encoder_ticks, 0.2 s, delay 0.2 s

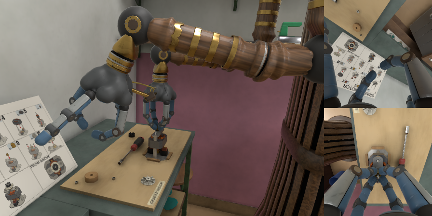R joints -34 -4 6 98 1 -93 74, 455 -37 146, 0 0 -100, 71 -71 0, 12, tips 0 -16 178, 16 0 179, 0 16 178, -16 0 179. L joints 9 -15 3 118 0 -78 -19, 523 345 247, 41 10 -91, -91 14 -40, 19, tips 0 20 163, 146 0 158, 0 -19 163, -146 0 157. Torso joints 777. Base. Camera 200 815 471, 26 -93 -27, -96 -29 4
1656,2002,2112,3158,2055,985,2891,12,0,-16,178,16,0,179,0,16,178,-16,0,179,2152,1874,2083,3393,2049,1162,1837,19,0,20,163,146,0,158,0,-19,163,-146,0,157,777,0,0,2048

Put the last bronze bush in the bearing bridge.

1656,2002,2111,3149,2055,995,2891,0,0,-7,173,1,0,170,-1,3,171,-1,0,170,2152,1874,2082,3393,2049,1162,1837,19,0,20,163,146,0,157,0,-18,162,-146,0,158,777,0,0,2048
